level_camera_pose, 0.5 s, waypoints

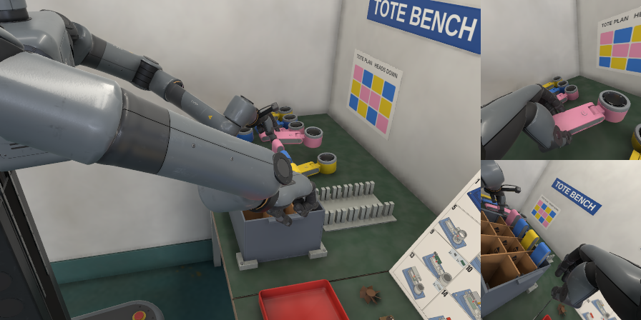R 100 439 552, 27 94 22, 74 -35 58, 18, tips 17 29 123, 25 64 124, 6 64 124, -13 41 66. L 111 527 1073, 50 85 13, -2 16 -99, 34, tips 16 -21 123, 26 -71 125, 6 -71 124, -13 -41 60. Base. Camera 1403, 0 50 87, 100 1 0
R525610388527594522574465558018t500500500i500500500m500500500r500500500 L528632518550585513498516401034t500500500i500500500m500500500r500500500 B500500500

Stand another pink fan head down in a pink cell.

Rr500500499 L523601499559576528449561440019t505467489i498519495m500514495r500499497
